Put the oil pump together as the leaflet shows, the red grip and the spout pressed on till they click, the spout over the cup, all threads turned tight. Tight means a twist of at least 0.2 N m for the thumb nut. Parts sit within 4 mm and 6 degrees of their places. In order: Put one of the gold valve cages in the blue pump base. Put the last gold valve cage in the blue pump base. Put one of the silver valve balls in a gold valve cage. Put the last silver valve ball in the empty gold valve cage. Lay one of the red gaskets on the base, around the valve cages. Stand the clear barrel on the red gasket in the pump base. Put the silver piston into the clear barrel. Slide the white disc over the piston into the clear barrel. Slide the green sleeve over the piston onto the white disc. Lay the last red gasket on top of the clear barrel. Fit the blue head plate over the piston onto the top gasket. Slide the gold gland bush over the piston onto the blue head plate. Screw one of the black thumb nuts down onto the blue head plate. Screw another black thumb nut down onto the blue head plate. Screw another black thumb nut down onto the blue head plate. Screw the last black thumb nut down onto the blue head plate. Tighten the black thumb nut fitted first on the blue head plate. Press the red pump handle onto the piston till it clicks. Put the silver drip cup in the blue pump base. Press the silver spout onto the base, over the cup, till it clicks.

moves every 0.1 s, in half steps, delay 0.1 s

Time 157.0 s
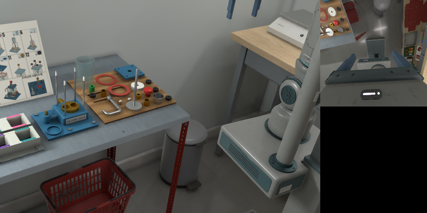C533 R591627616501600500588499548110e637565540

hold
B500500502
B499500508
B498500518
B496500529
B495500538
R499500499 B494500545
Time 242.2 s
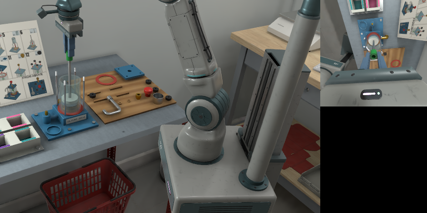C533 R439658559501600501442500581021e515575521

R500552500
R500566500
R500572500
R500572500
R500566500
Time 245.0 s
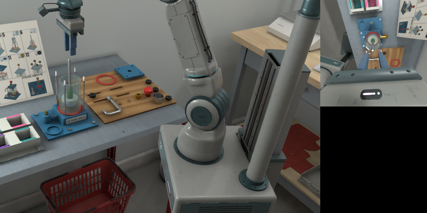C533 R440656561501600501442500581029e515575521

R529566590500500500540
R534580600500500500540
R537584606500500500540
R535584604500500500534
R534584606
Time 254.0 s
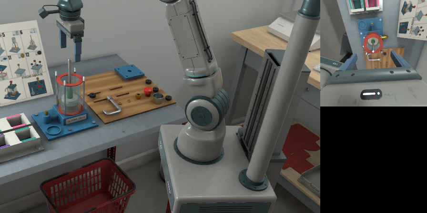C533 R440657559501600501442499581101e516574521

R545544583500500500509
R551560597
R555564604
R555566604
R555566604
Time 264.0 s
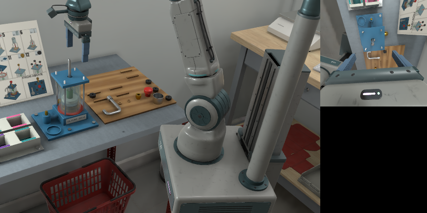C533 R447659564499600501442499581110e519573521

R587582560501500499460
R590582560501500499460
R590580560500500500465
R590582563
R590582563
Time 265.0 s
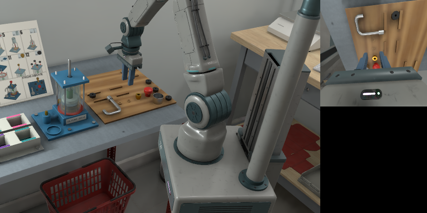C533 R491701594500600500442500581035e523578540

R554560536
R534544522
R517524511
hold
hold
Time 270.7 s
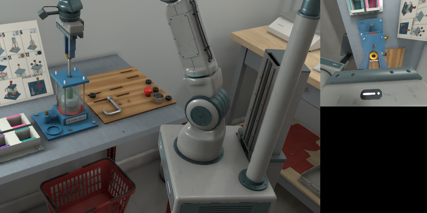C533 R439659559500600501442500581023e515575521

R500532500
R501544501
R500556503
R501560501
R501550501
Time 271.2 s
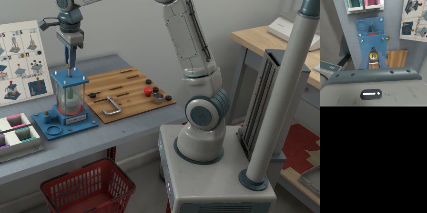C533 R439669559500600501442500581023e513576522

R501534501
R501516501
hold
hold
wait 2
R500504500
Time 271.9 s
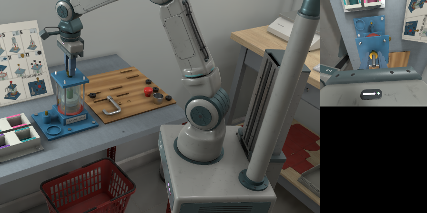C533 R440675559500600501442499581023e511577524

R500510500501500499500
R500516500
R500514500
R500508500
hold
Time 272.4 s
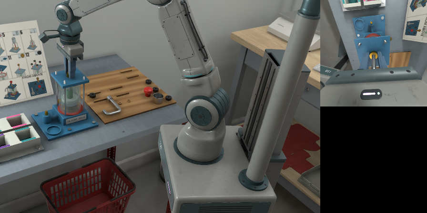C533 R440678559501600501442499581023e509578524

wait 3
R500500500500500500510
R500500500500500500509
hold
hold
R500490500
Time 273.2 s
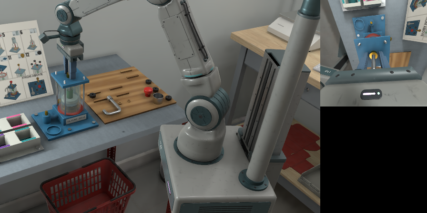C533 R440678559501600501442499581032e509578524

R500476500
R500450500
R500424500
R500410500
R501410501
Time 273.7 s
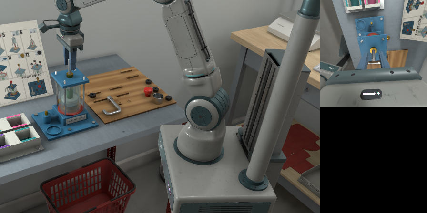C533 R439669559501600501442499581032e512576522

R503434506500494500500
R507464515500484500500
R512502528500468500500
R517534542500452500500
R522556552500440500505
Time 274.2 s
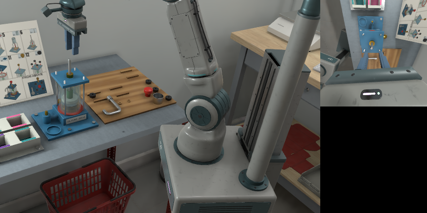C533 R441656562500600501433499574032e516574522

R525564558500434500500
R526566559500434500500
R526566559500432500500
R526566559500432500500
R523564559500432500500
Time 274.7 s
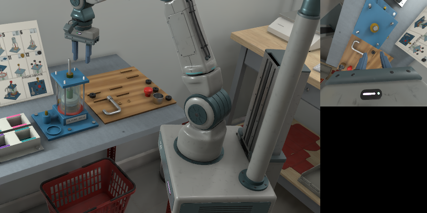C533 R448673577500600501403500522037e515578531

R525568558500436500500
R523576553500440500500
R520586548500454500500
R516596538500470500500
R512600528501484501500
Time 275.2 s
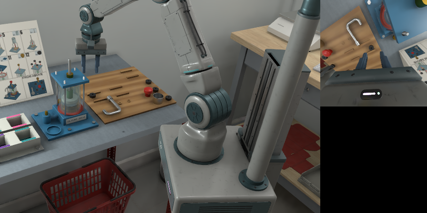C533 R453692591500600500403500474037e513585545

R510598521
R507580515
R504556510
R501530507
hold
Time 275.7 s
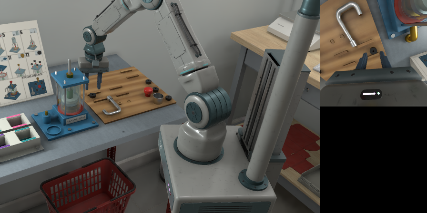C533 R455712595500600500405500469037e508594554

hold
hold
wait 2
R501506499500492500500e494502497
R501512499500486500500
R500524500500484500500
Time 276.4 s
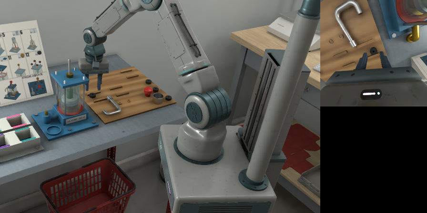C533 R455713595500600500405500468037e507595555

R500532500500488500500
R500532500
R500522500
R500510500
hold
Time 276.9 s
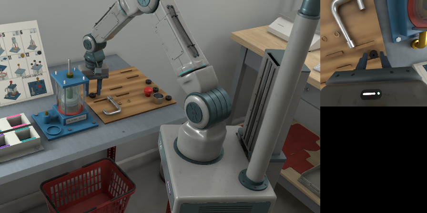C533 R455719595500600500408500460037e505598557

hold
R500500500500498500483
hold
hold
hold
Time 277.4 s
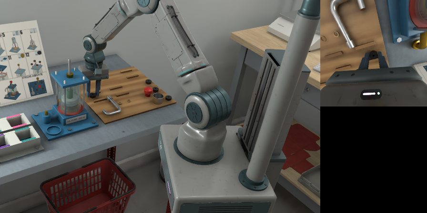C533 R455720595500600500409500459026e505599557

R500500500500502500494
hold
hold
R500484500
R500462500
R500428500
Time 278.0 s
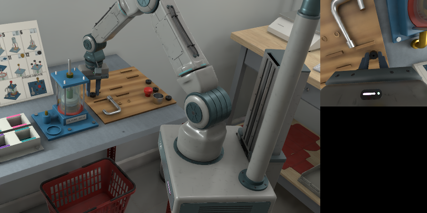C533 R455719595500600500408500460026e505598557

R500400497
R496380490499496499500
R490374482499492499500
R478382462500486500500
R468392444500480500500
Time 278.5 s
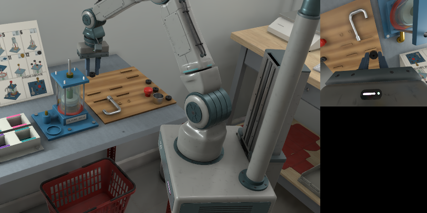C533 R454692593500600500410500457026e513587549

R461400431500474500500
R460404430500474500500
R465414435500476500500
R468428444500480500500
R477462458500484500500
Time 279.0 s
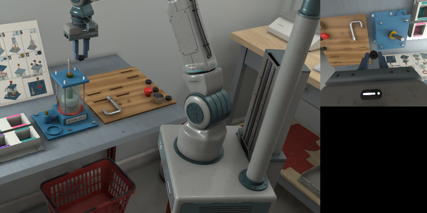C533 R445668577500600501420500440026e517579537

R481494471500488500500
R490520485
R496526493
R500520500
hold
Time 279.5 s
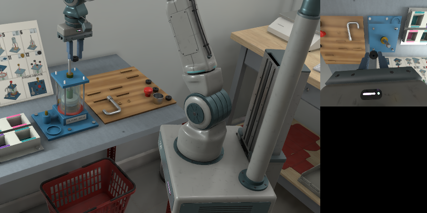C533 R442667571500600501425500434026e516578535

hold
R501500499
hold
hold
hold
R499512499
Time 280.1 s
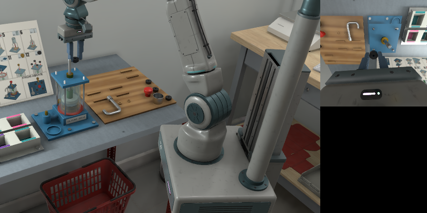C533 R442668571500600501425500434026e516578535

R499524499499500499500
R500530500
R500526500
R501520499
R501518499500504500500
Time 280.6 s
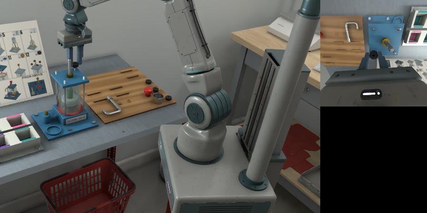C533 R442674571500600500425500434026e515580537

R500512500500526500500
R500506500500552500500
R499502499500584500500
R500502500500606500500
R500502500500620500500
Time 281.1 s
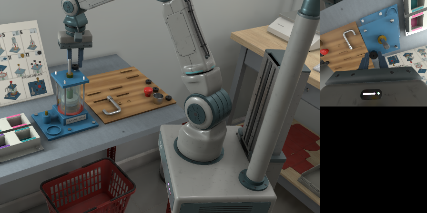C533 R442676571500600500404500471026e513580535

R500502500500622500500
R500502500500622500500
R500502500500622500500
R500502500500622500500
R500502500499622499500
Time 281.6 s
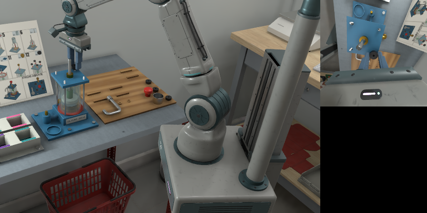C533 R442676571501600501427500568026e510580530

R501502501499622499500
R501502501501622499500
R501502501501622499500
R501502501500622500500
R501502501500622500500
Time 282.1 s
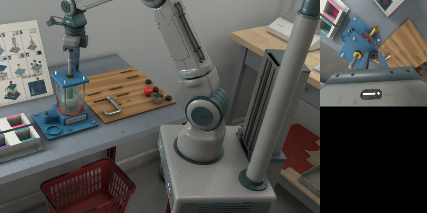C533 R442676571501600501523499597026e506580524

R503502500500622500500
R503502500499622499500
R503502500499622499500
R503502500499622499500e477508472
R503502500501622499500
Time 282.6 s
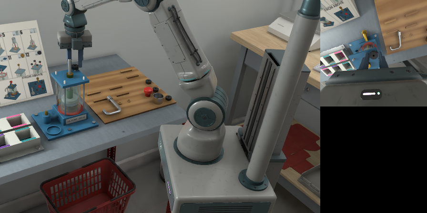C533 R442676571501600500596499528026e502581519

R503502500501622499500
R503502500500622500500
R503502500499622499500
R503500500500620497500
R501500499501620499500
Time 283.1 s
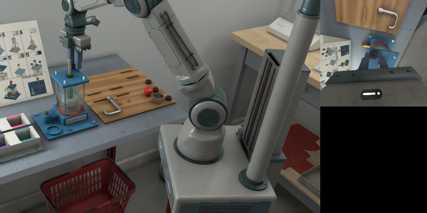C533 R442676571501600499572499431026e497583512

R501500499501618499500
R501500499500600500500
R501500499500576500500
R501500499500544500500
hold
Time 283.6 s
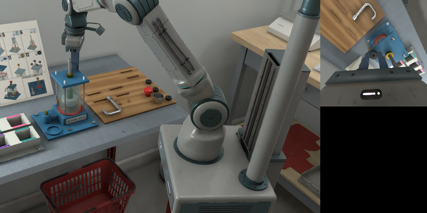C533 R442676571500600500496500400026e493586506

hold
hold
R501500499500474500510
R501502499500444500507
R500500500500410500500
